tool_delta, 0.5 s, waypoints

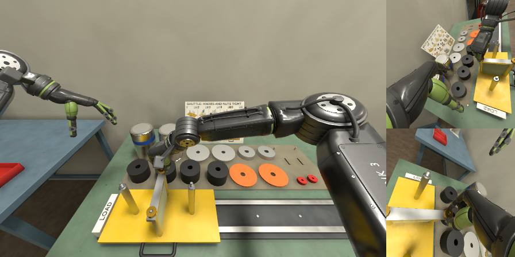R -117 392 309, -2 100 1, -89 -2 45, 10, tips 10 29 124, 16 64 125, 7 45 63, -10 43 56, -22 41 51. L -333 245 363, 15 97 -19, -77 0 -64, 96, tips 15 12 123, 21 -106 124, 4 -106 125, -13 -107 122, -28 -104 102. Base. Head 0 34. Camera 618, 0 57 82, 100 0 0

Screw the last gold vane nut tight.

R499500499500500508490t517538482i506466483m500500500r500500500l500500500 L500500500500500500500 E501500
